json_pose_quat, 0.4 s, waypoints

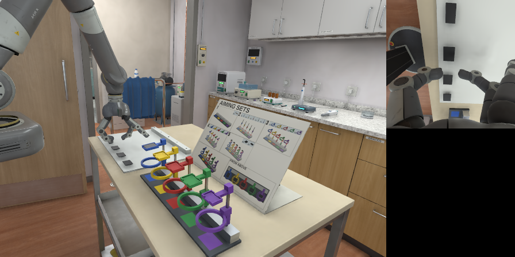R 480 61 65, 0 -1 -100, 97 -26 0, 32, tips 0 -29 158, 30 125 157, 0 27 160, -30 125 157. Base. Camera -36 -833 431, 72 63 -29, 67 -74 5
{"arm": {"position": [0.480, 0.061, 0.065], "rotation": [0.002, 0.794, 0.608, -0.001], "gripper": 0.032, "thumb": [0.000, -0.029, 0.158], "index": [0.030, 0.125, 0.157], "middle": [0.000, 0.027, 0.160], "ring": [-0.030, 0.125, 0.157]}, "base": [0.000, 0.000, 0.000]}

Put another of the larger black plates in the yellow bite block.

{"arm": {"position": [0.484, 0.087, 0.056], "rotation": [0.000, 0.795, 0.607, 0.001], "middle": [0.000, 0.026, 0.161]}}
